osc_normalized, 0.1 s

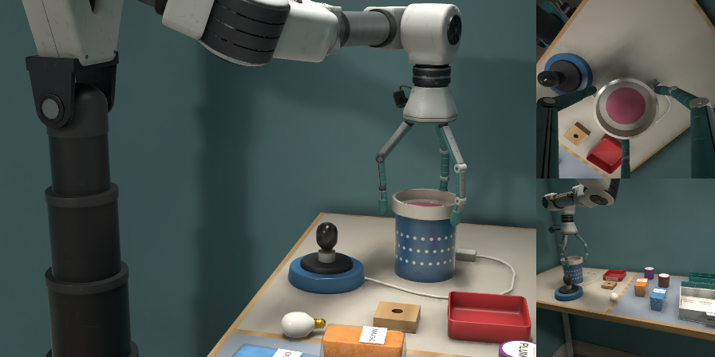R 556 173 114, 1 0 -100, 93 36 0, 124, tips 0 -69 200, 59 34 200, -59 34 200. Base. Camera 823 -1137 505, -37 89 -25, 92 38 -1

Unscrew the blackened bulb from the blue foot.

[-0.033, -0.021, 0.082, 0.002, -0.002, -0.098, -0.42, 0.000, 0.000, 0.000, 0.000, 0.000, 0.000, 0.000, 0.000, 0.000, 0.000, 0.000, 0.000]
